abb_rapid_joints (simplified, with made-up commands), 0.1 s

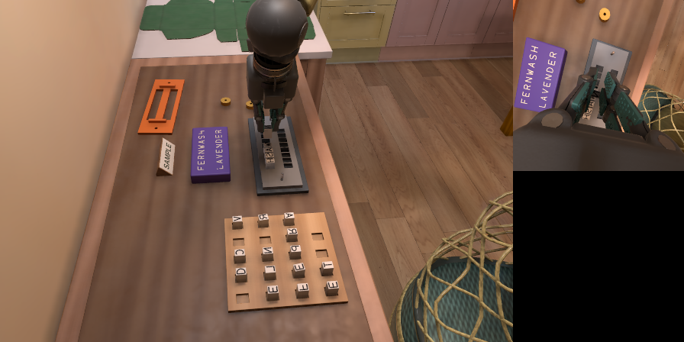R joints 124 13 49 103 -71 -73 -31, 708 -17 91, 8 -33 -94, -97 -25 1, 15. Torso joints 528. Camera 631 606 555, 11 -71 -70, -99 -16 1
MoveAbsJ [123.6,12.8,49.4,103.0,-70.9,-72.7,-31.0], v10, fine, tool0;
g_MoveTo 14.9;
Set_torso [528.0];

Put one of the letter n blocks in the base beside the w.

MoveAbsJ [123.0,12.3,48.7,103.2,-71.6,-71.7,-30.4], v100, fine, tool0;
g_MoveTo 10.1;
